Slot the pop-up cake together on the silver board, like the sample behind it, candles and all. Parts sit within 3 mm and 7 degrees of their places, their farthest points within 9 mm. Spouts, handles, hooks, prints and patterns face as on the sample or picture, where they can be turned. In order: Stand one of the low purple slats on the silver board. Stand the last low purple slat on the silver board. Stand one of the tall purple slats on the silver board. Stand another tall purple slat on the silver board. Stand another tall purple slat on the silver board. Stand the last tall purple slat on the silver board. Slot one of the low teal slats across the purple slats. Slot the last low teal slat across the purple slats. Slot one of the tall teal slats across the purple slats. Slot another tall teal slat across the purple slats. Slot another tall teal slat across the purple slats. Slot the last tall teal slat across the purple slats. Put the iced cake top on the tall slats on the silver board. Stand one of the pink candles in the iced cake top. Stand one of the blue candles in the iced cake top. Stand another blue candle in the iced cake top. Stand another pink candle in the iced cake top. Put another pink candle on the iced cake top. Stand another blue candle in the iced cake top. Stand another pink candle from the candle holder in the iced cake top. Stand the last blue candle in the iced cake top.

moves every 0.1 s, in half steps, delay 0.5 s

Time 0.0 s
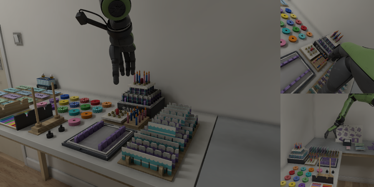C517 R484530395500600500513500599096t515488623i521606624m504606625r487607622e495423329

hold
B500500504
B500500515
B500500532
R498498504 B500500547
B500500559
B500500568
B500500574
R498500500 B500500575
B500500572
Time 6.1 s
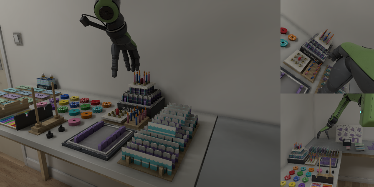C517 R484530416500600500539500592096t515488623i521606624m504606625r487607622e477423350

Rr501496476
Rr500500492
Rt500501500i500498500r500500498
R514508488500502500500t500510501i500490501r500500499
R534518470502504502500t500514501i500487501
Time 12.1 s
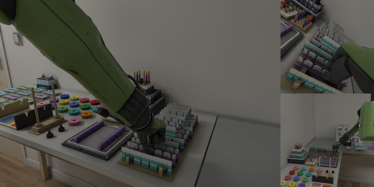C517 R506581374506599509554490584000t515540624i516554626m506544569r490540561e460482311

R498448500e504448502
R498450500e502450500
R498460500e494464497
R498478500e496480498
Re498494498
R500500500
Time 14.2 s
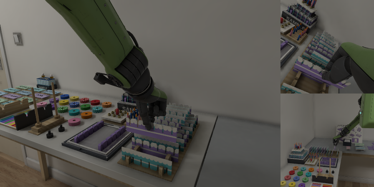C517 R506561374506599509554490584000t515540625i516553626m506544566r490541559e460462311

R421536518
R408536527502502500500
R399532535504502501500
R396524539
R398516543504500502500
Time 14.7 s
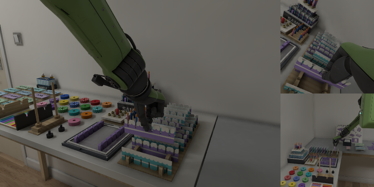C517 R503563374505599509554490584000t515540625i516553626m506544566r490541559e459463311

R401508546
R412500543504500502500
R422494538
R439492533
R455492524502498500500
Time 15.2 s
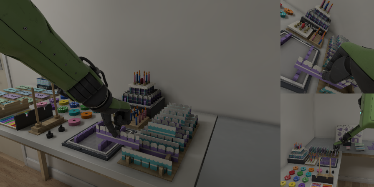C517 R478571382505599511555488583000t515540625i516553626m506544566r490541559e446477305

R474494511
hold
hold
hold
R500500500
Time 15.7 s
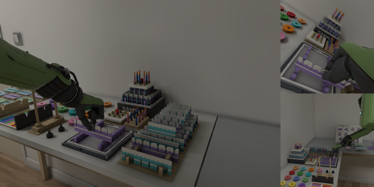C517 R458570393504599513555487582000t515540625i516553626m506544566r490541559e431490303

hold
R500504500
R500518500e498518500
R500534500e500534500
R500542502e502544500
R500536502e504538499
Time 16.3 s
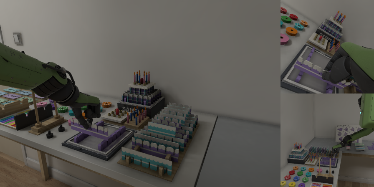C517 R456570394504599514554486583000t515540625i516553626m506544566r490541559e429491303

R500522500e502524498
R500508500e502508500
hold
hold
R500500498
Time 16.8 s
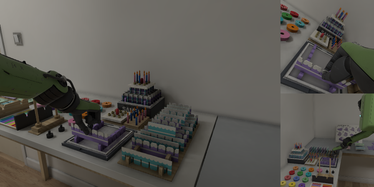C517 R456576394504599514554486583000t515540625i516553626m506544566r490541559e428497303

R502502498
R502502498
R502502500
R500502500
R498504500
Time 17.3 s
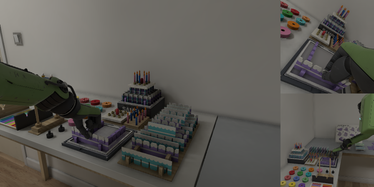C517 R456579394504599514554486583000t515540625i516553626m506544566r490541559e428500303

R496506501
R496506501
R498504502
hold
hold
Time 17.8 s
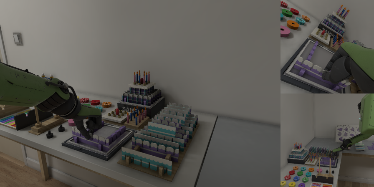C517 R457579394504599514554486583000t515540625i516553626m506544566r490541559e428500303

Rt501505499i501495498
Rt500502500i500498500
Rt500499500i500501500
Rt500498500i500502500
Rt500496499i499505500
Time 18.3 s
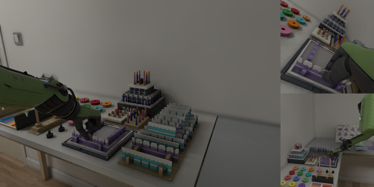C517 R456581394504599514554486583000t515540624i516553626m506544566r490541559e427501303

Ri499508501
Rt500498500i499509501
Rt500499500i499506500m500500502r500500502
Ri499504500m500500505r500499504
Ri499503500m500500506r500499505
Rm500500505r500499504
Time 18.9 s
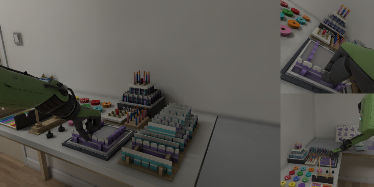C517 R456581394504599514554486583000t515537625i517553626m506544566r490541559e427501303

Ri499504500
Ri499505500
Ri499505500m500500501r500500501
Ri499505500
Ri499504500
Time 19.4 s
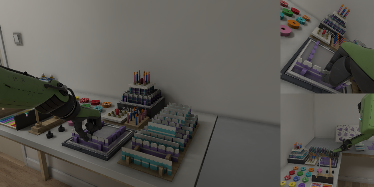C517 R456581394504599514554486583000t515535624i516556627m506544571r490540563e427501303

Ri499504500
Ri499504500
Ri499505500
Ri499505500
Ri499505500
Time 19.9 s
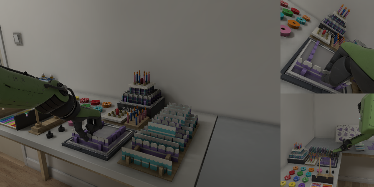C517 R456581394504599514554486583000t515535624i516556627m506544574r490540566e427501303

Ri499505500
Ri499505500
Ri499505500
Ri499504500
Ri499504500
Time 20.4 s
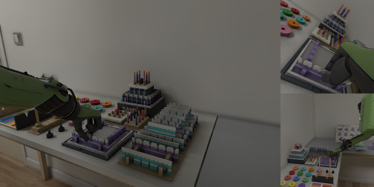C517 R456581394504599514554486583000t515535624i516555627m506544574r490540566e427501303

Ri499504500
Ri499505500
Ri499505500
Ri499505500
Ri499505500
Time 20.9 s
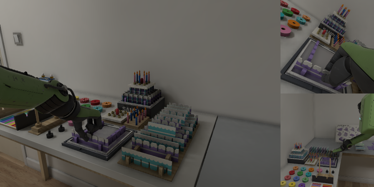C517 R456581394504599514554486583000t515535624i516556627m506544574r490540566e427501303

Ri499505500
Ri499504500
Ri499504500
Ri499504500
Ri499505500
